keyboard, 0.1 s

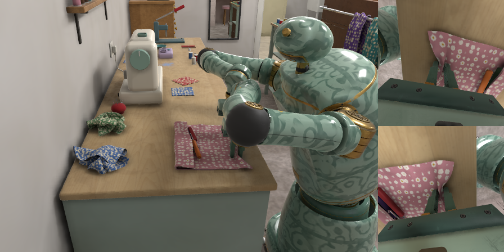R 152 539 1009, -7 100 0, 100 7 5, 15. L 154 540 857, -7 100 -1, -100 -7 -4, 16. Base. Camera 686, 0 46 89, 100 0 0

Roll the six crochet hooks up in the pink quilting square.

R> a2 r1 x5 L> a1 x6
